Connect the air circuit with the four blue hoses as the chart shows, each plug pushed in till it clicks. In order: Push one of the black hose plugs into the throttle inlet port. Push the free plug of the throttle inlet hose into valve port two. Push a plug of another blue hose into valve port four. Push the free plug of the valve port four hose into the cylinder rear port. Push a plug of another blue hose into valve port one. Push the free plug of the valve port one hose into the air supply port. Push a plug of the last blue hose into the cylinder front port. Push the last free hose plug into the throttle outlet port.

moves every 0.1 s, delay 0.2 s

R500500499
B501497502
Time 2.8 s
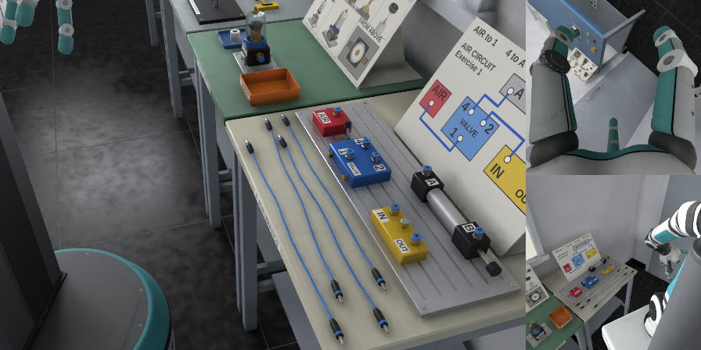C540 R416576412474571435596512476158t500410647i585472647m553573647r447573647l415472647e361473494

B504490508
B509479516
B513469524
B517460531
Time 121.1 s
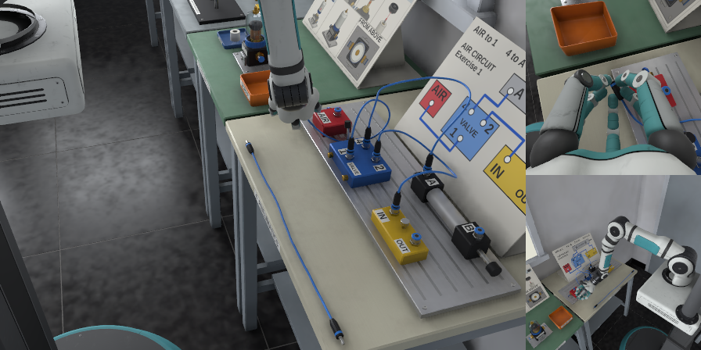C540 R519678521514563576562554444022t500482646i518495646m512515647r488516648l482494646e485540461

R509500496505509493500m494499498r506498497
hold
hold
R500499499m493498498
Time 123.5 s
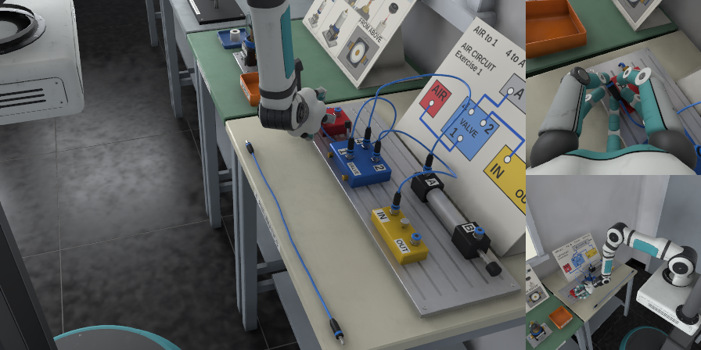C540 R528682520533554578560552439027t500477646i521493646m512517645r488519646l479493646e487550461

Rt500504500i496501500m497497501r503496500l504501500
Rt500506497i491503496m494494496r506492495l509503496
Rt500518488i475508483m484480483r517478482l525508483
Rt500527480i466511469m477471468r523470468l535511469
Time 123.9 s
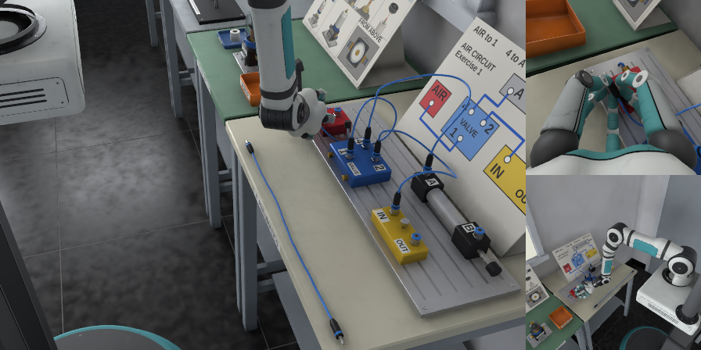C540 R529683520533554578560552439019t500483647i517495646m512513647r488515647l483495646e487550461

Rt500522484i473509476m480475474r520475474l528510475
R500499499t500524482i470510471m478473469r522473469l532511470
Rt500524481i469511470m477473468r523472467l532512468
hold
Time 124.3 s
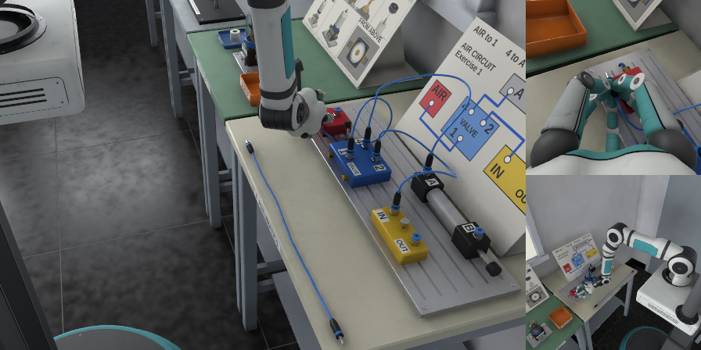C540 R529682520533554578560552439009t500488643i510496642m509509643r491510643l490496643e487550461

Rl533512468
Rm477472468
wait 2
R498491498496499499500
R495483498492497499500
R495481499488494498500
R496483499485492497500
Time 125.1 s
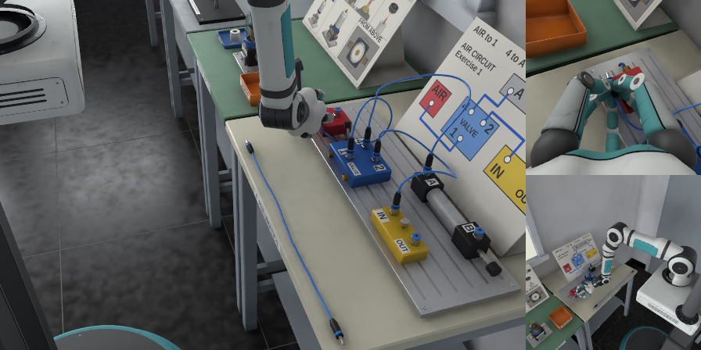C540 R528681520532555577560551438008t500489642i510497642m509509643r491510643l490496643e487548461

R497484499483492496500
R498484499483492496500t500523483i468511469m476473468r524472467l533513467
R499484500483492495500
R500485500483492495500
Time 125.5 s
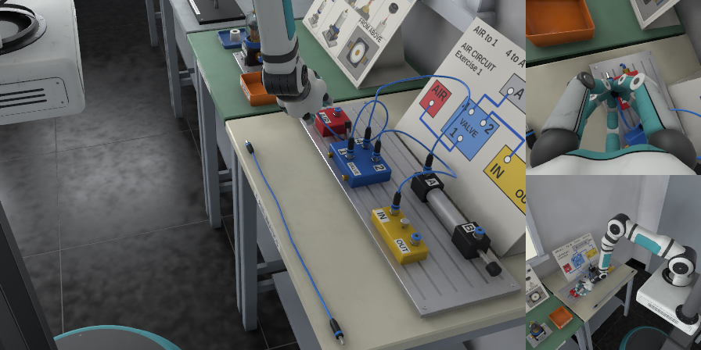C540 R527675519528569567569534436008t500489642i510497642m509509643r491510643l490496643e483534463

R501486501484492495500
R504486501484492494500
R506487502484492493500
R507489502485493493500
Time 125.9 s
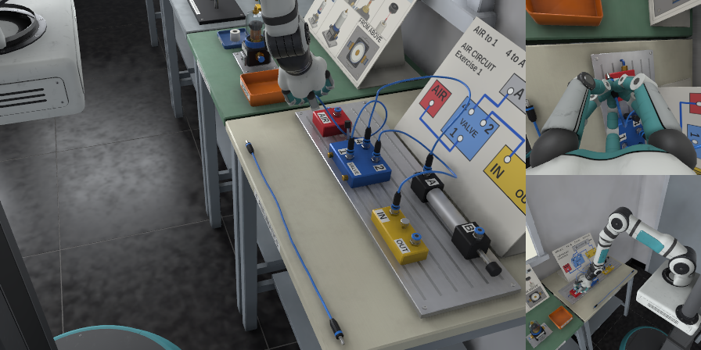C540 R527669519526582551578513439008t500490642i510497642m509509643r491510643l490497643e476524466

R505492502488495494500
R504495501492497496500
R503497500495498498500
R503498500495498498500t500524481m477471467r523470466l533511468
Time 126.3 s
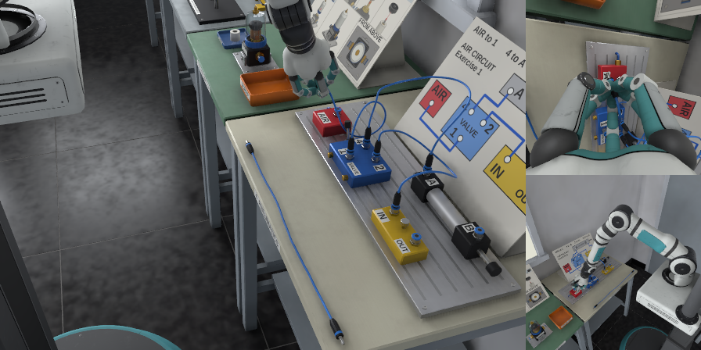C540 R530665520530589535584492447008t500490642i510497642m509509643r491510643l490497643e472520469

R503498501495498497500
R502498501494498497500
R504497501491497496500
R509497502487495494500
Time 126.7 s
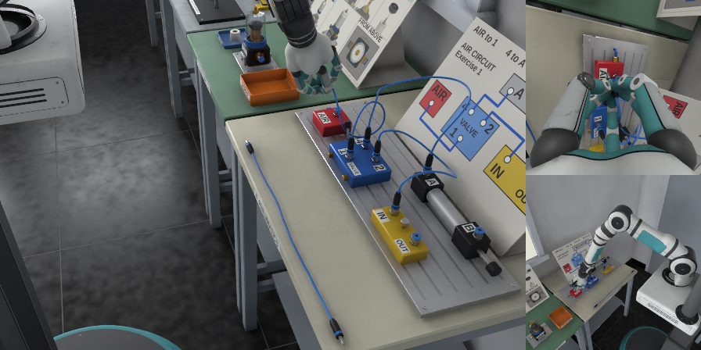C540 R532664521532590529586485451008t500490642i509497642m509509643r491509643l490496643e470520471

R511498503484495493500
R511499504483495492500
R511501503483495491500
R510505501483496492500
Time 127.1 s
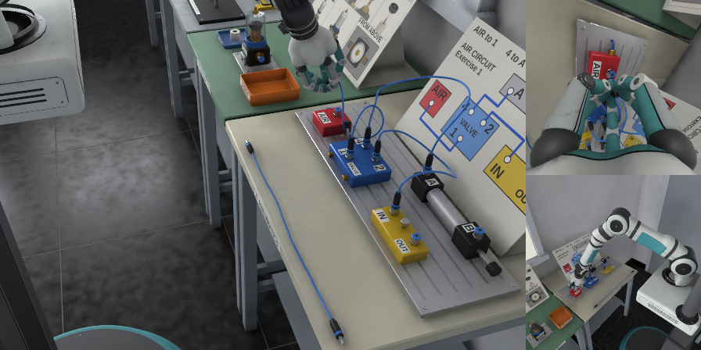C540 R536664521538591514587470460008t500490642i509497642m509509643r491509643l490496643e468522475

R508507501484497493500
R506509500485497493500
R503506499490498495500
R500502499
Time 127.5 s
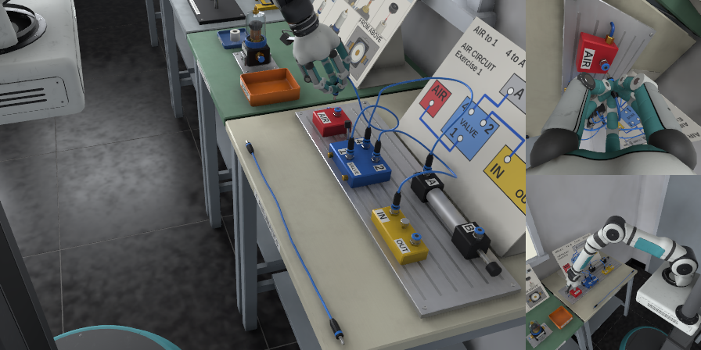C540 R540666522548587494584452476008t500490642i509497642m509509643r491509643l490496643e467530481

hold
hold
hold
hold
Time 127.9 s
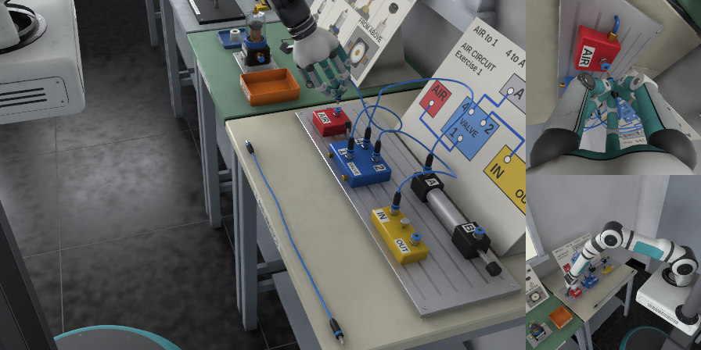C540 R541668522552585487583447482008t500490642i509497642m509509643r490509643l490496643e466534484

R499504500
R499510500
R499509499
R500504498
R501500498
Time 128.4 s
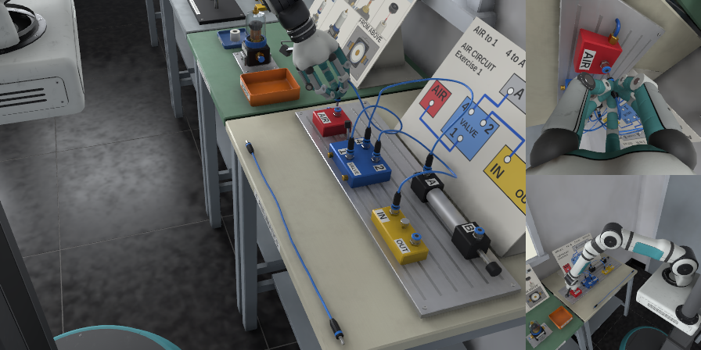C540 R541670522552585487583447482008t500490642i509497642m509509643r490509643l490496643e466536485

R502501497
R501502498
R499501499
hold
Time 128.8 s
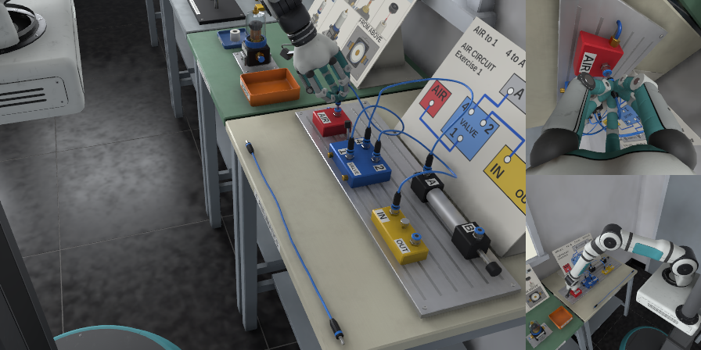C540 R542672522552585487583447482008t500490642i509497642m509509643r490509643l490496643e467537485

hold
hold
R499503499
R499506499
R500508499501500501500
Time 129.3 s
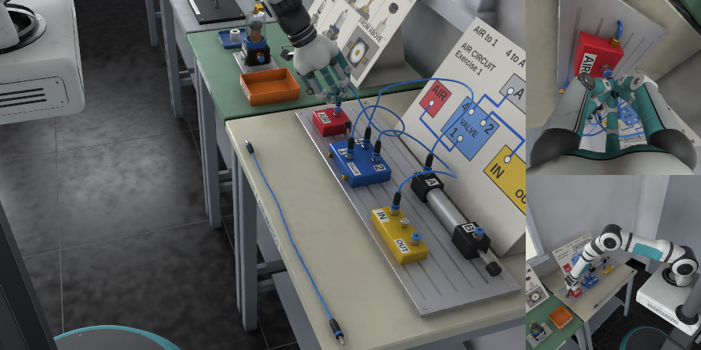C540 R542672522552585487583447482008t500490642i509497642m509509643r490509643l490496643e467538485

R500509498
R500509498
R501510499500500501500
hold
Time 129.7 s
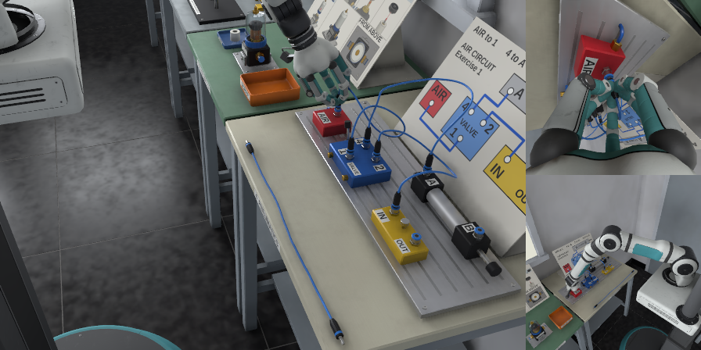C540 R542674522551585488583447482008t500491642i509498641m509509643r490510643l490497642e467539485

R500506498
hold
hold
R500500499
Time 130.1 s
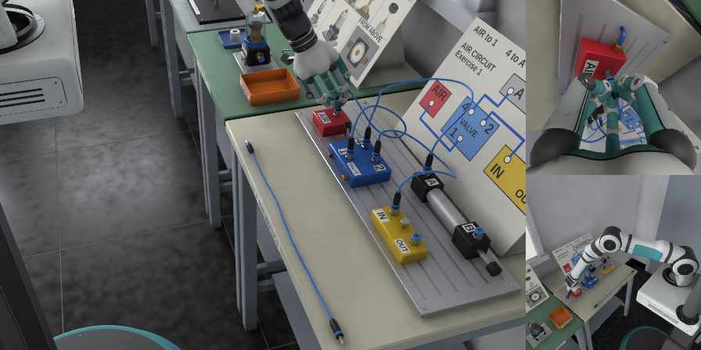C540 R542675522551585488583448482008t500491642i509498641m509509643r490510644l490497642e468541485

R499496499
R499495499
hold
hold
Rt500512492i482506487m487483486r514483486l519506486
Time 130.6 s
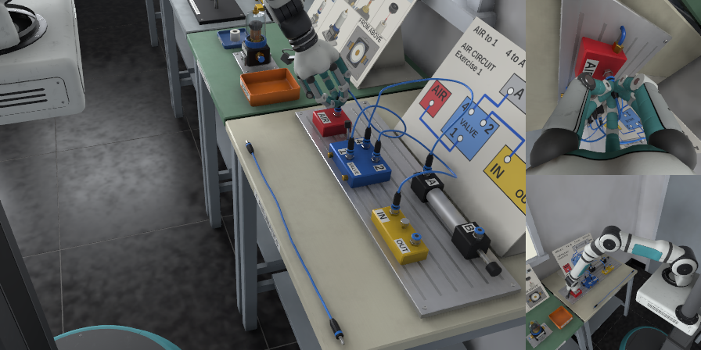C540 R542675522550586488584448482007t500491642i509498641m509509643r490509644l490497642e467540485

Rt500501500i499500500m500499500r501500500l501500500
Rt500500499i500500499m500501500r500501500l499500500
Rt500500499i500500499r500500499
Ri500501499m500500499r500500499
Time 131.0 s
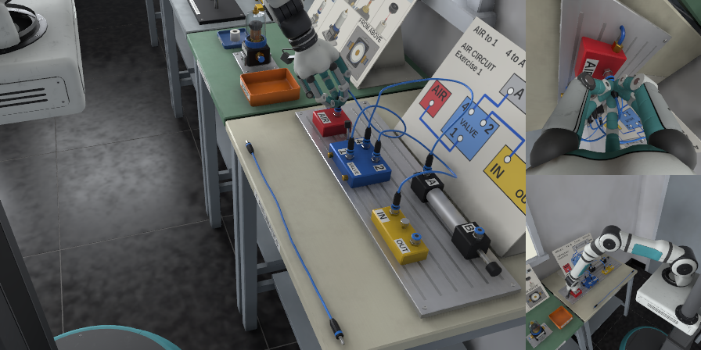C540 R542675522550586488584448482010t500489643i510497643m510510644r489510644l489496643e467539485

Rt500500499i500500499m500500499r500500499l500500499
Rt500496500i504499500m502503500r498504500l496499500
Rt500492502i508497502m503506501r497507501l491498501
Rt500491503i509497504m503507502r497507502l490497503
Rt500493503i508497504m503506502
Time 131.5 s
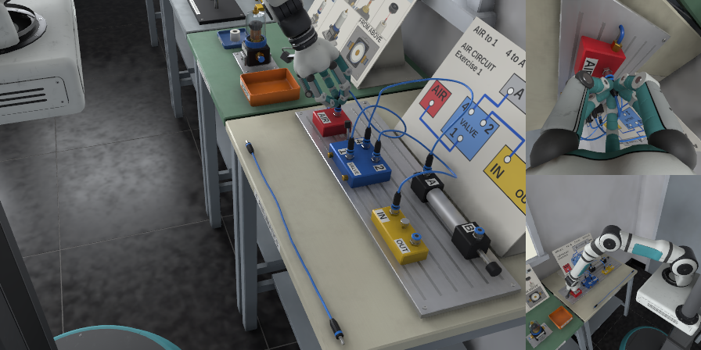C540 R542674522551585488583448482014t500487643i512497642m511512644r488512644l487495643e467539485

Rt500495502r499503502
Ri503499501m501502501r500502501
hold
Rt500499500
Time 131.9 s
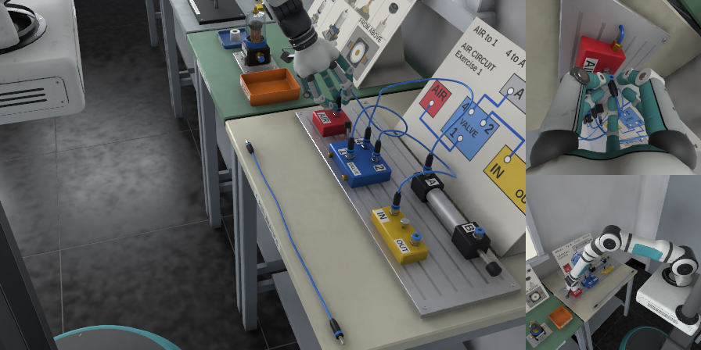C540 R542674522551585488583448482031t500477646i522493646m514519646r485519647l477493646e467539485

hold
R499498498t500499500i502499500m501501500r499501500l499500500
R493488500501500500500t500497500i504499500m502503500r498503500l497499500
R484474502502500501500t500497500
R479467503508500502500
R478467502514502503500
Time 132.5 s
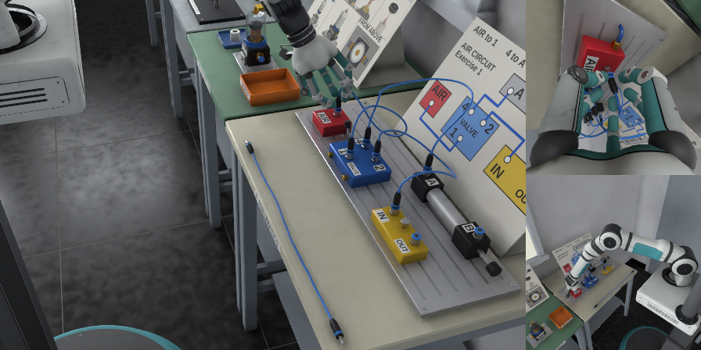C540 R540671523550586489584448481036t500474646i525492646m516521646r484521647l475492646e467537485

R478469501517503505500
R477471500518503506500
R475475494517504508500
R471481488515505510500
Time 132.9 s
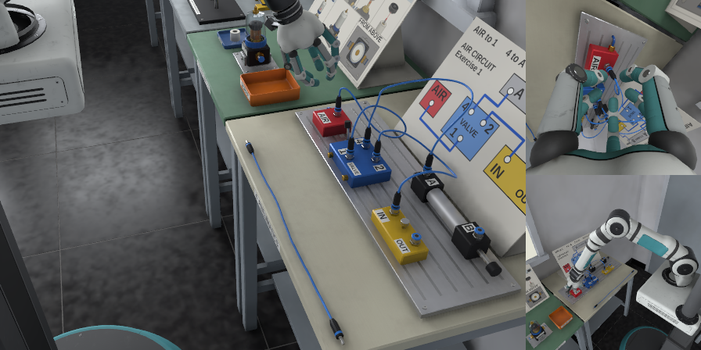C540 R530657525546589506585458469039t500472646i527492646m516522646r483523647l474492646e462520480

R471488483514507511500
R472493480513507512500
R473496478512507512500
R473498477511508513500
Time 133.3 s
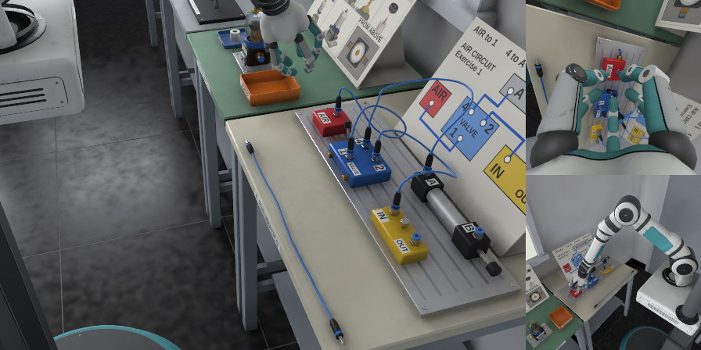C540 R518650521534591523586479455040t500472646i527492646m516522646r483523647l474492646e459506471

R474502477510509515500
R475506478509509516500
R478510480508509515500
R482513483508509514500
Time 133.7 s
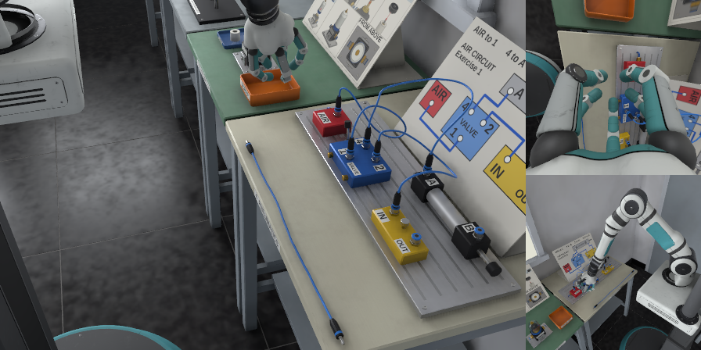C540 R507649512519592534582504442040t500472646i527492646m516523646r483523647l474492646e459500463

R485517485508509515500
R488520487507509515500
R491522489506509515500
R493523491506509515500
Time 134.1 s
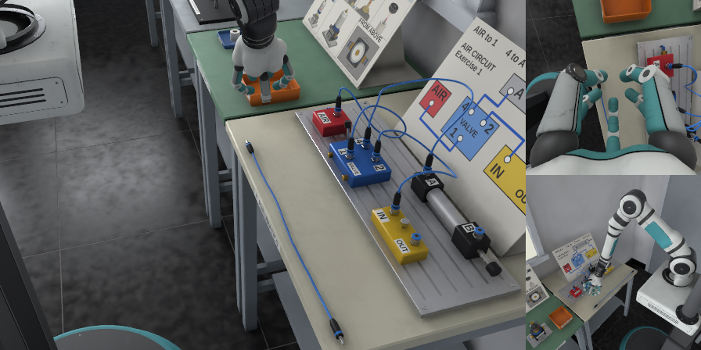C540 R499656506504590544569529434040t500472646i527492646m516523646r483523647l474492646e465503459

R496524492507509515500
R498525493507509515500
R498525495507509515500
R499525496507509514500
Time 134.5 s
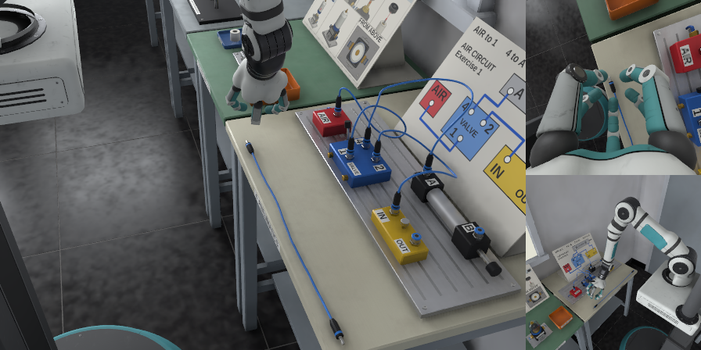C540 R496667503491585552550549429040t500472646i527492646m516523646r483523647l474492646e475514457

R500525496507509514500
R501524496507508513500
R500516497505505509500
hold
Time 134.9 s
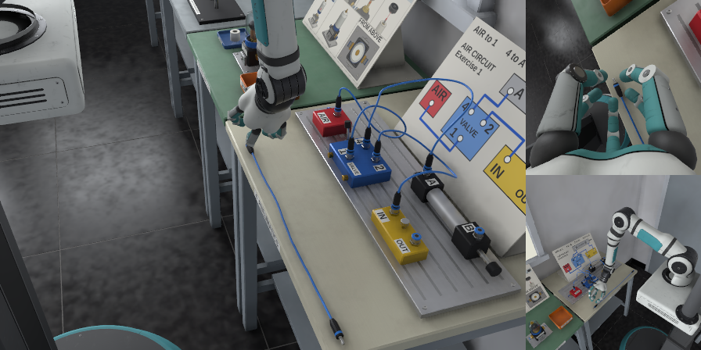C540 R496678502481576563528565430040t500472646i527492646m516522646r483523647l474492646e485529454

hold
hold
R493508501500502500500
R488517503499503499500
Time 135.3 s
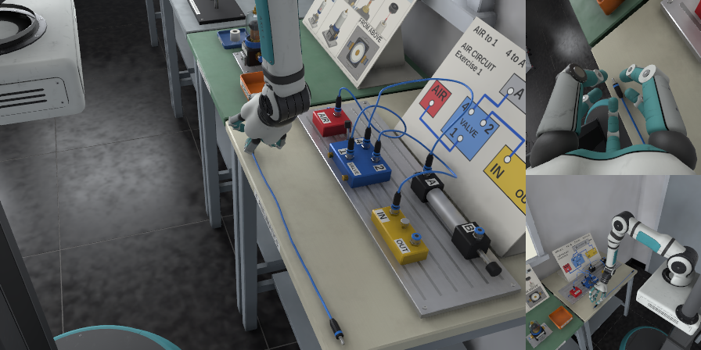C540 R496681501479573565522569431040t500472646i527492646m516523646r483523647l474492646e488536452

R491518503499502499500
R496514501500501500500
R499508499
hold
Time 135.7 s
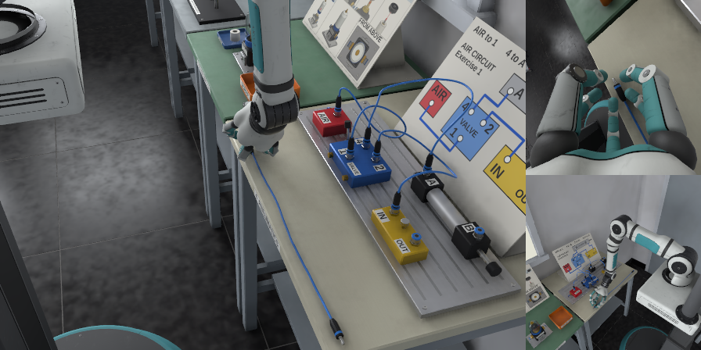C540 R493687503481573565520568430040t500472646i527492646m516523646r483523647l474492646e488540455

hold
hold
R499501499t500503500i497500500m498498500r502498500l502501500
R500502499t500505500i494502500m496495500r503496500l506502500
R500503498i496501500m498497500r503497500l504501500
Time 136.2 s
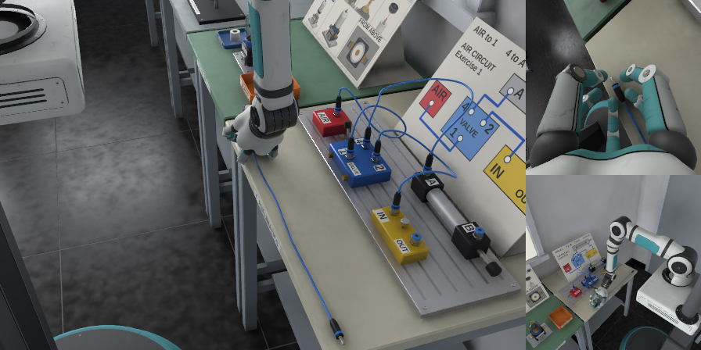C540 R493689503481573565520568430039t500472646i527492646m516522646r483522647l474492646e489543455

R500503498t500505500i495501500m498497500r503497500l504501500
Rt500504500i495501500m498498501r503498501l504501500
Rt500504500m498499501r500502501
Rt500502499i497501498m498499499r503499499l503501499
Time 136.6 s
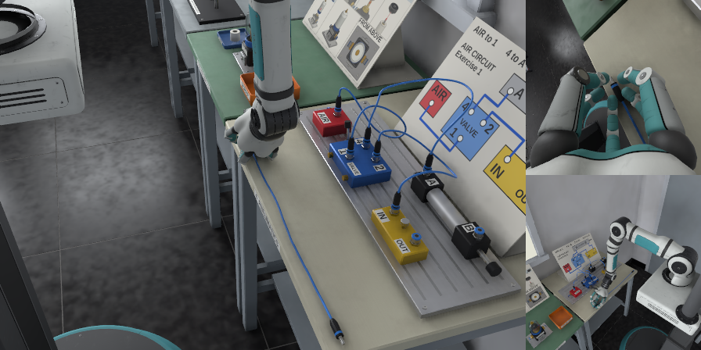C540 R493690502481573565520568430027t500478646i522493646m513516645r486516646l478493646e489544455

Rt500503499i496502498m496498498r504497498l504501498
Rl504501498
hold
hold
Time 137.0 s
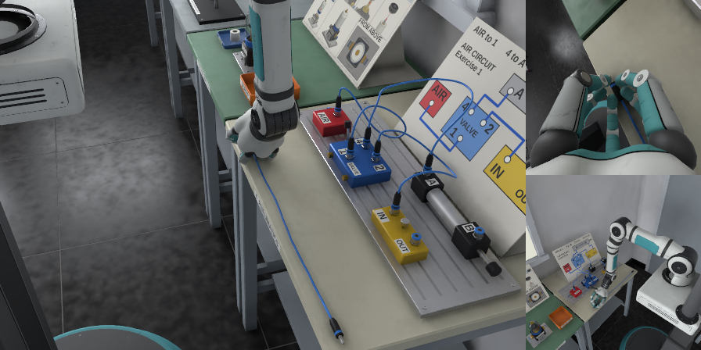C540 R493690502481573565520568430022t500482646i517494645m513514646r487514646l482494645e489544455

R504489501501501496500i499500500r504499499
R509479504502501493500t500501500
R515476508503501488500
R520480510505501484500m496498499r504499499
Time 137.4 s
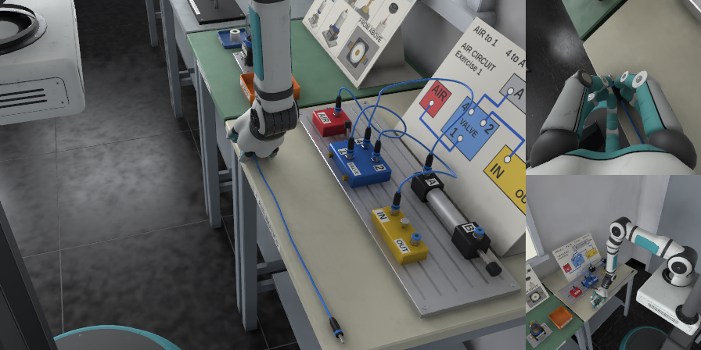C540 R494689503483573566521568430019t500483645i515495645m512514645r487513645l485495644e489542455

R524485512505502482500t500498501i503499502m498501501r502502501l497499502
R526489514505502482500r502503501
R526493514505502482500t500498501m497501501
R527496513505502482500
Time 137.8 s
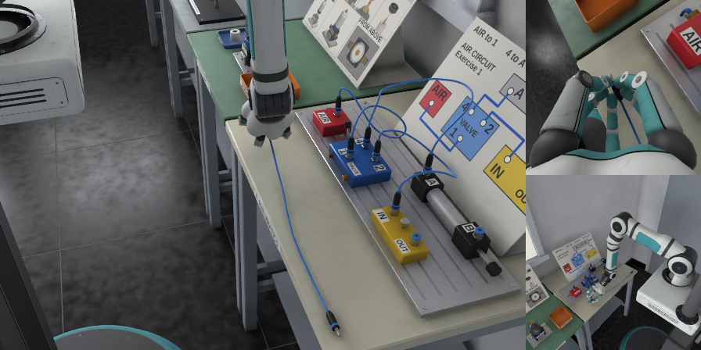C540 R503680508500571570535566433020t500484646i515495645m513514646r487513646l485495645e486535456

R528497514505502482500r503501500
R528498514505502482500m496499499
R524500512505502483500r504501500
R521501510504502486500m496498498r504500499
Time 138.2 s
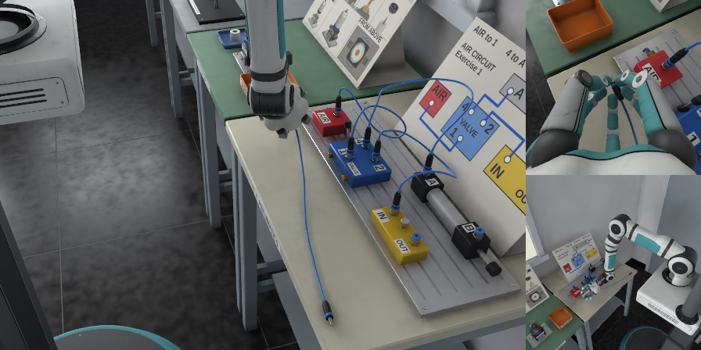C540 R516678514520563575550559437023t500482647i517494647m513516648r487516647l482494646e486538459

R516505506503501492500m496498498r505500499
R511508503t500498500i502499500m496499498r504500499l499500501
R507507501t500495500i504499500m498502498r502503499l496499501
R504504500i504499500m499503497r502504498l496499500
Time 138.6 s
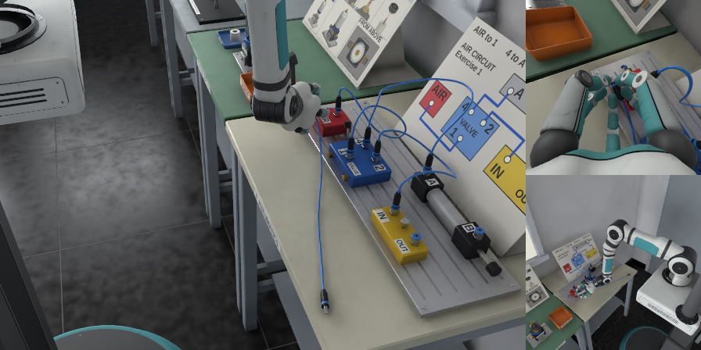C540 R526679519533554578560552439023t500482647i517494647m512516648r487516648l482494646e486546461

R503504499i503499500
R503504499m499505500r502505500
Rm498504501
Rr501503500
